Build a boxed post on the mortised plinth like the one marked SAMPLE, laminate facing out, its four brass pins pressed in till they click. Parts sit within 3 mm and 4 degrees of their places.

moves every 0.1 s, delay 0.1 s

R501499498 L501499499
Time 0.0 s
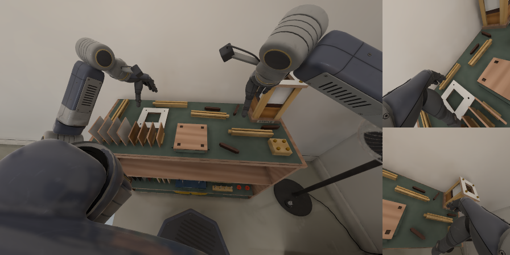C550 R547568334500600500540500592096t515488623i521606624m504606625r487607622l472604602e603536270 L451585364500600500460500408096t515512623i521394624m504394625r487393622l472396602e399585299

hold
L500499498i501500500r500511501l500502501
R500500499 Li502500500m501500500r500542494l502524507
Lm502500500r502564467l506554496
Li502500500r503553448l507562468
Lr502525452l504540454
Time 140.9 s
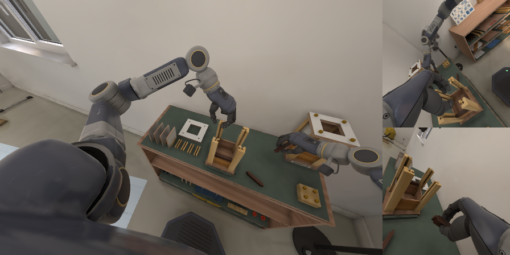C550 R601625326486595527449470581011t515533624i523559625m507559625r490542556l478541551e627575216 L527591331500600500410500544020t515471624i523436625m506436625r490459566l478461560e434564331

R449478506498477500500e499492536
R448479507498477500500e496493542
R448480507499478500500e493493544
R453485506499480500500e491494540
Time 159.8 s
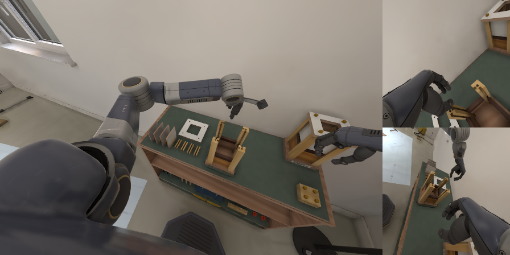C550 R608591297500600499435501576028t514525625i524568625m506569625r490540566l479539559e625544202 L547604359502600504443504418021t515471624i524435625m506434625r490460566l479461559e452561335

L448484512500528501500e448506488
L445499508500528501500e450516483
L445512503499526501500e456525480
L448522498499524501500e465529479
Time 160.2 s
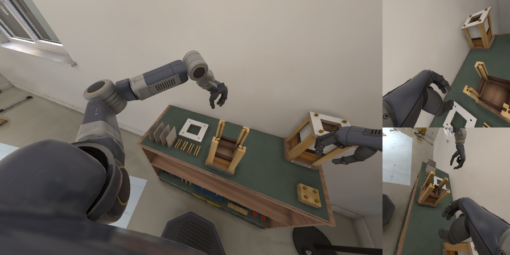C550 R608591297500600500435501576028t514525625i524568625m506569625r490540566l479539559e626544202 L526597364502600502416503447022t515472624i524435625m506434625r490460566l479461559e429565329

L451529496500523501500e471530478
L453532495500521501500e475527477
L454534494500520501500e480524478
L454534494500520501500e484522479
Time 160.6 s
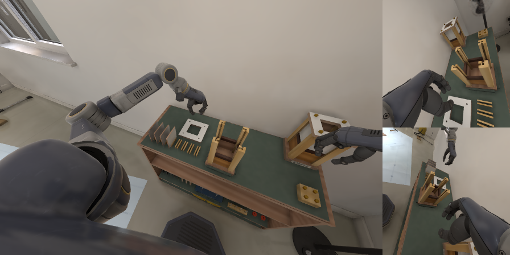C550 R608591297500600499435501576028t514525625i524568625m506569625r490540566l479539559e626544202 L504609363502600501402502478022t515472624i524435625m506434625r490460566l479461559e414578318

L455534495500520501500e488519482
L456535500500520501500e494514488
L458537506500520501500
L462538513500520501500
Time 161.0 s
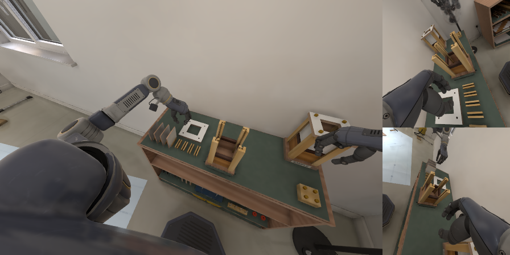C550 R608591297500600500435501576028t514525625i524568625m506569625r490540566l479539559e626544202 L482626362502600500401502512022t515472624i524435625m506434625r490460566l479461559e408588309

L467538517500518501500
L475536514500514501500
L484533509500509501500e513503509
L492525504501505501500e509502506
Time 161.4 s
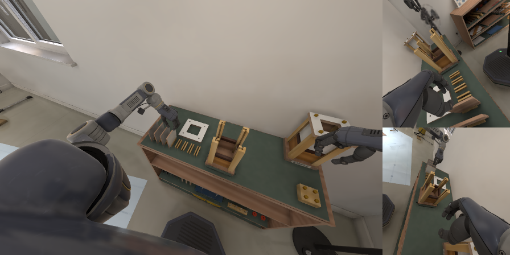C550 R608591297500600499435501576028t514525625i524568625m506569625r490540566l479539559e626544202 L469642367501600499406501534022t515472624i524435625m506434625r490460566l479461559e413590312

L497516501
L498507500
hold
L500499499
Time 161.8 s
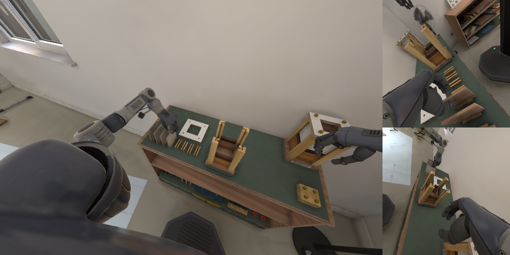C550 R608591297500600499435501576028t514525625i524568625m506569625r490540566l479539559e626544202 L467650369500600500408500538022t515472624i524435625m506434625r490460566l479461559e415591313

hold
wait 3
L501499499
hold
hold
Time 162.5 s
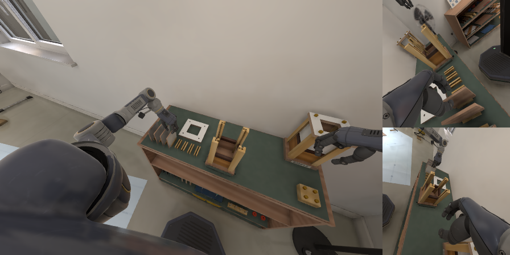C550 R608591297500600499435501576028t514525625i524568625m506569625r490540566l479539559e626544202 L467650369500600500408500538022t515472624i524435625m506434625r490460566l479461559e415591313

hold
L500508499t500496500i500505500m500504500
L500516498500501501500
L500517498i500505500m500504500
L499513499t500496500i500506500m500505500
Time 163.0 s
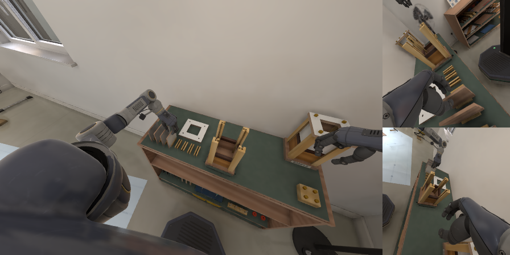C550 R608591297500600499435501576028t514525625i524568625m506569625r490540566l479539559e626544202 L468654369499600499408500539016t515469624i524439626m506438625r490460566l479461559e417593313

L499507499i500505500
Lt500497500i500506500m500505500
L500499499t500496500i500506500m500505500
Li500506500m500505500
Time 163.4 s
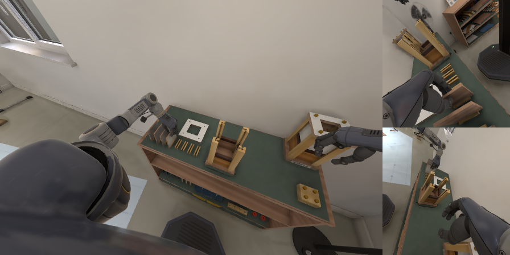C550 R608591297500600499435501576028t514525625i524568625m506569625r490540566l479539559e626544202 L467657369499600500408499539008t515466624i524444626m506442625r490460566l479461559e418594313

Lt500501500i500502499m500505500
Lt500499500i499504499m500501500
Lt500491497i498506497m500502498r500500499
Lt501482494i499506497m500504497r500500497l500500497
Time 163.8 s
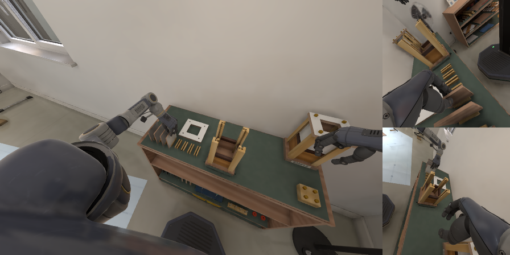C550 R608591297500600499435501576028t514525625i524568625m506569625r490540566l479539559e626544202 L467657369499600500408499539005t515467625i524449626m506447625r490460566l479461559e418594313

Lt502478492i498507497m500506496
L500498499t502480493m500505498r500500497
L500493499r500500497l501500498
L500486499m499504498l501499498
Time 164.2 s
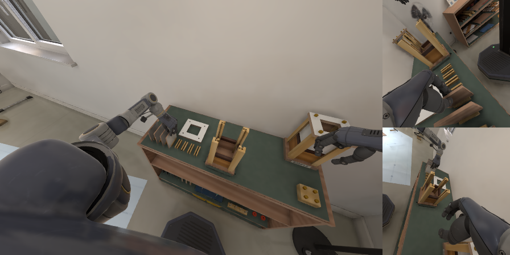C550 R608591297500600499435501576028t514525625i524568625m506569625r490540566l479539559e626544202 L468657369499600500408500539002t515466624i523449626m507448624r491460563l479461557e418594313

L504476497r500500497l501499498e494490502
L511467495i499507497r500500497l500500498e494487503
L520461491e496488504
L529458488t504481494i499505498m499507497r499499497l500500498e499488506
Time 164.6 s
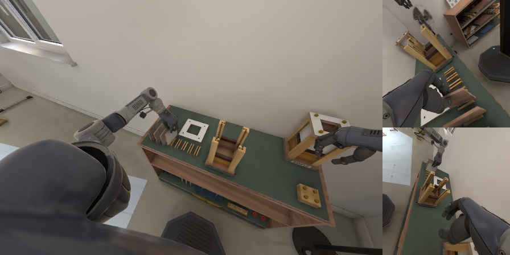C550 R608591297500600499435501576028t514525625i524568625m506569625r490540566l479539559e626544202 L470647368499600500408499539002t513465624i523450625m506447624r491460560l479460554e415590313

L533457486e503487509
L534456486e505485510
L534456487t505481493m500507496r500499499l500499499e507483512
L533457487e510482514
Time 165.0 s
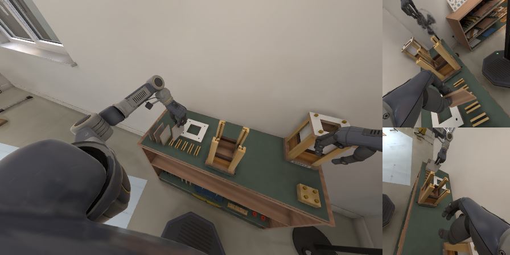C550 R608591297500600499435501576028t514525625i524568625m506569625r490540566l479539559e626544202 L484628363499600500408499539002t513465624i523450625m505447625r490459557l479460552e415584317

L533457486e512482514
L533457486500500499500r500498499l500499499e515480515
L534458486e517478515
L536461485
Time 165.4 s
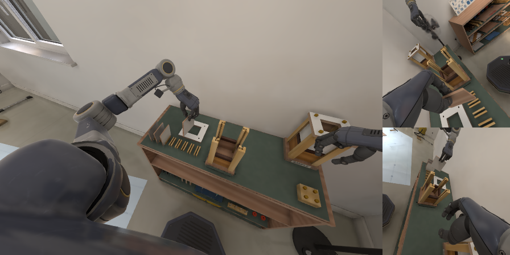C550 R608591297500600499435501576028t514525625i524568625m506569625r490540566l479539559e626544202 L501607357499600500408499539002t514465624i523450625m506447624r490458556l478458551e422573325

L540466483
L544471482
L547477482e534484514
L549483481e536484512
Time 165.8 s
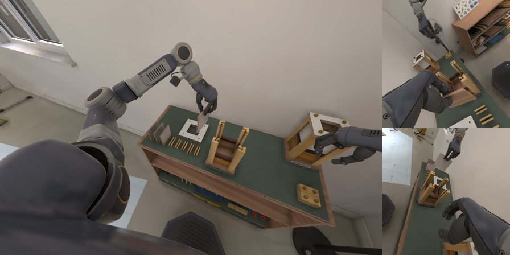C550 R608591297500600499435501576028t514525625i524568625m506569625r490540566l479539559e626544202 L517594351499600500408500539002t514465624i523450625m506447624r490457556l478458551e431567330

L550489480e539487510
L550494479e539491507
L550497479e543492505
L549499480e542493502
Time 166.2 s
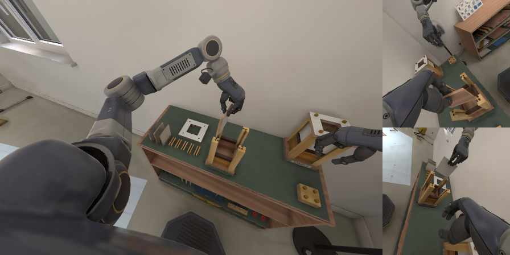C550 R608591297500600499435501576028t514525625i524568625m506569625r490540566l479539559e625544202 L540588342499600499408499539002t514465624i523450625m506447624r490457556l478458551e448561334

L542503483e537496500
L533506486
L518510492t506481493i499504498
L505511497
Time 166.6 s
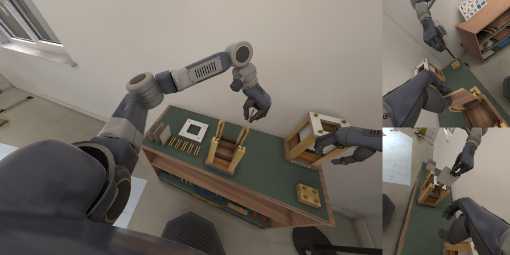C550 R608591297500600500435501576028t514525625i524568625m506569625r490540566l479539559e625544202 L560590335499600500408499539002t514465624i523450625m506447624r490457556l478458551e465560335

L499507499
hold
hold
hold
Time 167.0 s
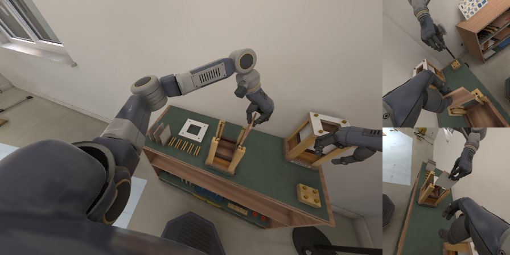C550 R608591297500600499435501576028t514525625i524568625m506569625r490540566l479539559e625544202 L561593334499600500408500539002t515465624i524450626m506447624r490457556l478458551e465561334

hold
hold
L497499500
hold
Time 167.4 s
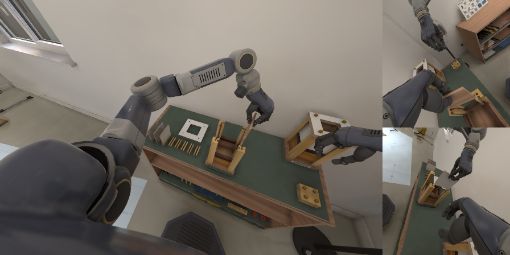C550 R608591297500600500435501576028t514525625i524568625m506569625r490540566l479539559e625544202 L561593334499600500408500539002t515465624i524450626m506447624r490457556l478458551e465561335

L497499500
hold
hold
hold
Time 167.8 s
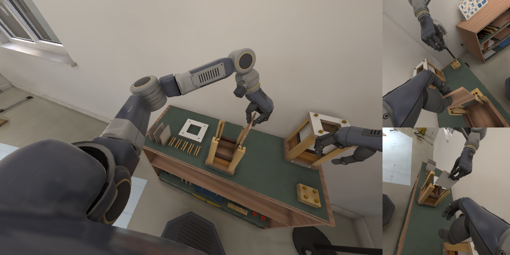C550 R608591297500600499435501576028t514525625i524568625m506569625r490540566l479539559e625544202 L561593335500600500408500539002t515465624i524450626m506447624r490457556l478458551e465561335

L500500499500497499500m499508496
L500501498500494498500
L500502498500493498500
L500501499500493498500
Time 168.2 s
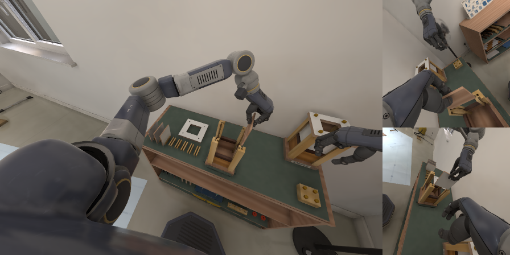C550 R608591297500600499435501576028t514525625i524568625m506569625r490540566l479539559e625544202 L562594334501600500406501533002t515465624i524450626m505447624r490457556l478458551e464562335

L499500499500495499500
hold
hold
L499500499
L499501499499502500500
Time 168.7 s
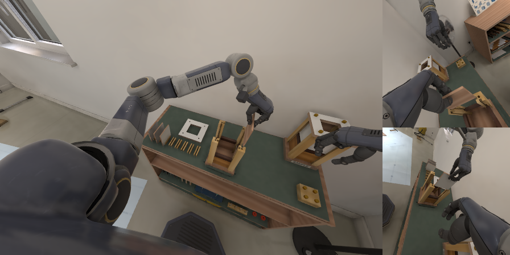C550 R608591297500600499435501576028t514525625i524568625m506569625r490540566l479539559e625544202 L562594334502600500404502528002t515465624i524449626m505447624r490457556l478458551e462562335

L499503499499503500500
L499504500
L498504500500501500500e501500500
L498504499e500500500
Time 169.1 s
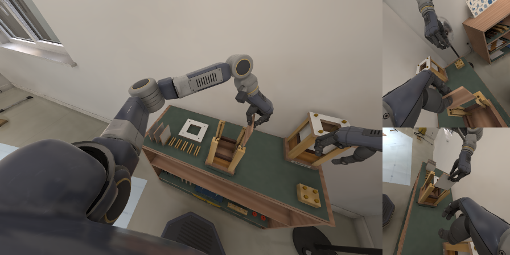C550 R608591297500600499435501576028t514525625i524568625m506569625r490540566l479539559e625544202 L562595334502600499405503530002t515465624i524449626m505447624r490457556l478458551e463563335

L498503499e501501500
L498503499
L498502500500500500500
hold
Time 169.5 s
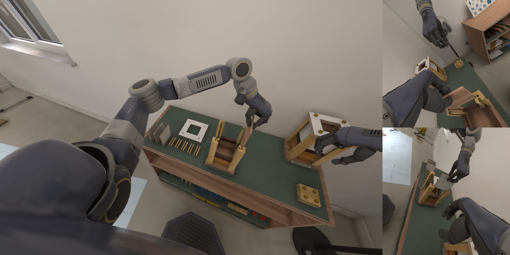C550 R608591297500600500435501576028t514525625i524568625m506569625r490540566l479539559e625544202 L562598334502600499405502531002t515465624i524449626m505447624r490457556l478458551e463564335

hold
L499499499
hold
L498500499
L498506499
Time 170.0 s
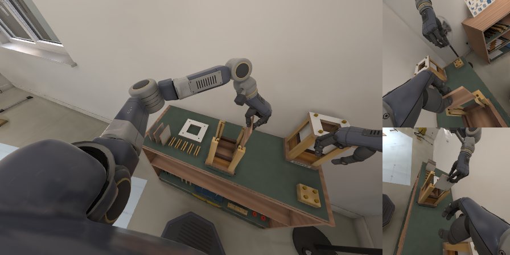C550 R608591297500600499435501576028t514525625i524568625m506569625r490540566l479539559e625544202 L562598334502600499405502531002t515465624i524449626m505447624r490457556l478458551e463564335

L498513499
L498523499500501500500
L498531499e498517498
L499536499e498519497
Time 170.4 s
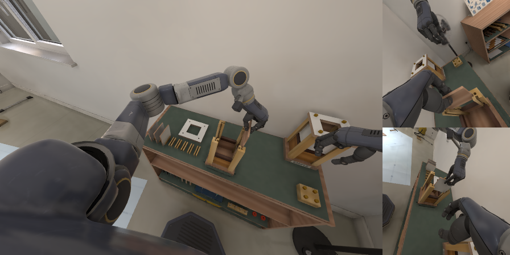C550 R608591297500600500435501576028t514525625i524568625m506569625r490540566l479539559e625544202 L562608334502600499405502532002t515465624i524449626m505447624r490457556l478458551e462569334

L499536499e499518497
L498531499e499516497
L498524500e499514497
L499516500e501508498
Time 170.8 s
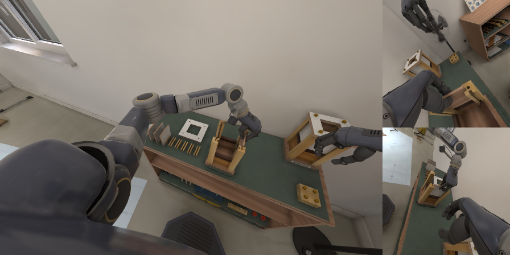C550 R608591297500600500435501576028t514525625i524568625m506569625r490540566l479539559e625544202 L562622334502600499405502532002t515465624i524449626m505448624r490457556l478458551e461577333

L499509499
L499503499
hold
hold
Lt502490497i499502499m500504498
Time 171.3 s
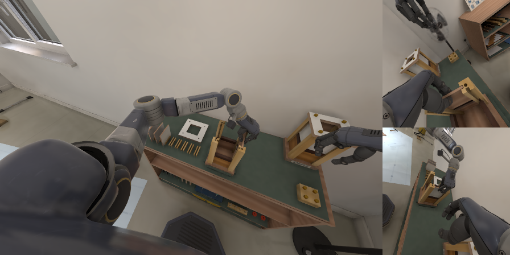C550 R608591297500600500435501576028t514525625i524568625m506569625r490540566l479539559e625544202 L562624334502600499405502532002t515465624i524449626m505448624r490457556l478458551e461578333

L498498499t501500500i500499500m500501500
L498493499t500501500i500498501m500498500
L497486500t500502500i500497501m500497500
L486479504t500502500i501493502m500496500
L473476509t500507500i500488500m500492501r500501502l500501501
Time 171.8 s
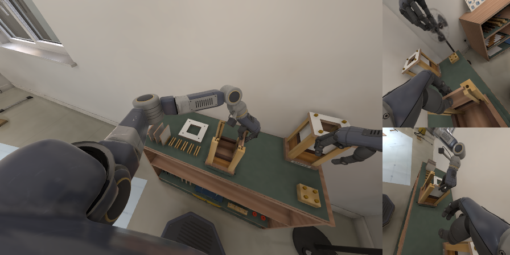C550 R608591297500600499435501576028t514525625i524568625m506569625r490540566l479539559e625544202 L561620334502600499405502532006t515468625i524447626m505445624r490457556l478458551e461576333

L461478514500501500500i500484500m500490501r500503503l501503503e469493501
L452481517t500503500m501492501r500502506l500501504e463494499
L448483519500501500500i500495499r500501504l500501503e462497496
L448484519m501498500r500500503l500501506e464497494
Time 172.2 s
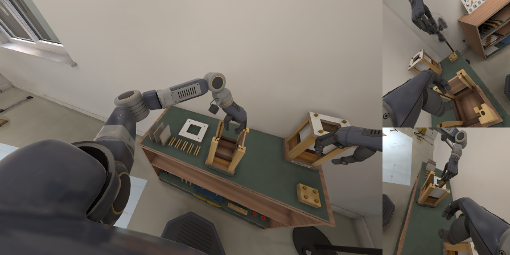C550 R608591297500600500435501576028t514525625i524568625m506569625r490540566l479539559e625544202 L543611341502600499406502533025t515474625i524432627m506435625r490459560l478460554e448573333

L448487518500501501500r500500502e466497492
L448490519500502501500r500500502e467498490
L448496519r500500502e470501489
L447502519500501501500r500500502l501500501e471503487
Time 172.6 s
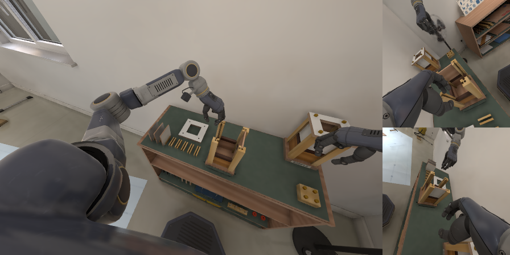C550 R608591297500600500435501576028t514525625i524568625m506569625r490540566l479539559e626544202 L520606350502600499406502535024t515473625i524434626m506434625r490459563l478461559e431573329

L448509519r500500502e475507486
L450515519500501501500i500501500r500500502e479510486
L452522517e481510486
L454527516500501500500e484510487
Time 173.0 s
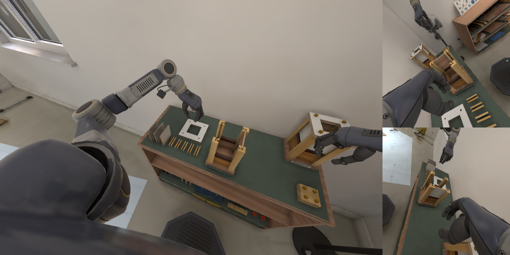C550 R608591297500600499435501576028t514525625i524568625m506569625r490540566l479539559e626544202 L498611358501600500407501536024t515473625i524434626m506434625r490459565l479461560e419576322

L456530516500501500500
L457532516501501501500
L458533515501501501500
L458533515500501501500e497507494
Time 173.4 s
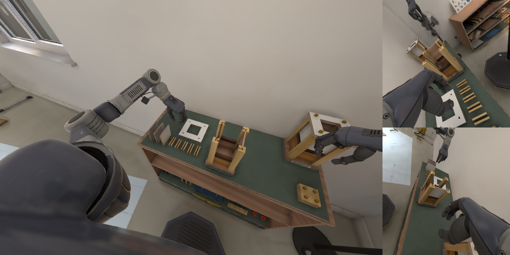C550 R608591297500600499435501576028t514525625i524568625m506569625r490540566l479539559e626544202 L476627366501600500407501537023t515473625i524434626m506434625r490459566l479461560e412583315

L458533515e499504497
L460533514501501501500e502505500
L470532510e505507501
L481530506e507508502
